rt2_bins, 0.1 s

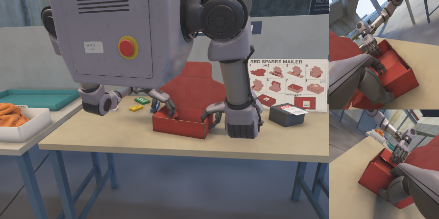R 478 -107 34, 2 21 -98, 5 98 22, 4, tips 17 45 121, 22 63 125, 5 64 125, -12 66 121, -33 71 109. L 483 130 62, 0 -10 -99, -3 99 -10, 61, tips 15 -10 125, 24 -84 126, 5 -88 125, -14 -82 122, -35 -82 110. Base. Camera -513 -313 520, 85 37 -37, 38 -92 -4

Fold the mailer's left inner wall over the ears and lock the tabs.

0 128 128 128 128 128 128 255 128 128 128 128 128 128 128 128 128 128 128 128 128 128 128 128 128 126 132 128 128 100 128 127 128 128 128 128 128 128 128 128 128 128 128 129 128 128 128 128
